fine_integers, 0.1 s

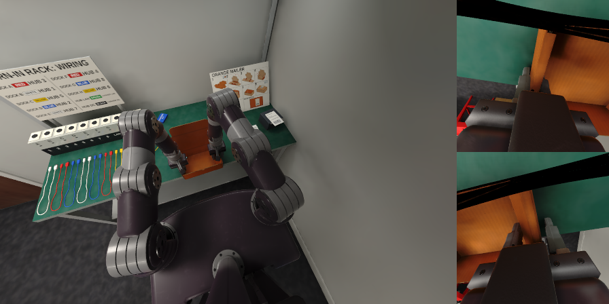R 453 -100 834, 0 0 -100, 0 -100 0, 44. L 445 119 821, 0 0 -100, 1 -100 0, 13. Base. Camera 7 -21 1656, 48 -16 -86, -32 -95 0
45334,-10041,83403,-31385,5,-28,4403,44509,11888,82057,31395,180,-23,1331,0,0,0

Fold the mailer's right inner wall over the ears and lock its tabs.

45265,-10510,82916,-31405,23,-38,4381,44452,11931,81881,31418,68,-3,393,-1,-6,-3
